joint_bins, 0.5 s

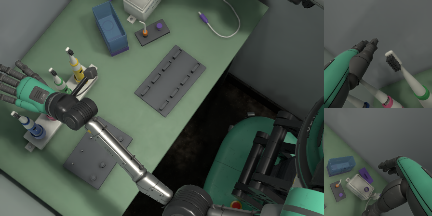R joints 66 27 -21 96 34 -109 22, 575 -223 354, 0 0 -100, 100 0 0, 96, tips 15 -12 123, 21 106 124, 4 106 125, -13 107 122, -28 104 102. L joints 64 17 -39 56 14 -41 30, 787 177 197, 47 -1 -88, -88 1 -47, 29, tips 55 -104 74, 27 -143 97, 4 -153 102, -17 -145 97, -40 -123 85. Torso joints 285. Base. Camera 344 348 1309, 9 -24 -97, -91 -42 2

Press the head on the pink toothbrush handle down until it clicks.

129 127 127 126 128 129 127 255 128 128 128 128 128 128 128 128 128 128 128 128 128 128 128 128 122 127 113 124 139 129 77 128 128 128 128 128 128 128 128 128 128 128 128 128 128 128 128 128 128 128
